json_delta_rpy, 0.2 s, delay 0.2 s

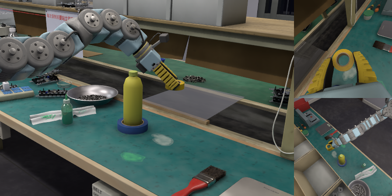R 847 170 204, 66 -30 -69, -41 -91 0, 57. Base. Camera 288 -794 524, 41 85 -32, 90 -43 2

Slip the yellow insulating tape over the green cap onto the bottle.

{"arm": {"position": {"x": -19.5, "y": 32.3, "z": 23.0}, "rotation": {"roll": -0.2, "pitch": 0.2, "yaw": -1.6}, "grip": 0.58}}
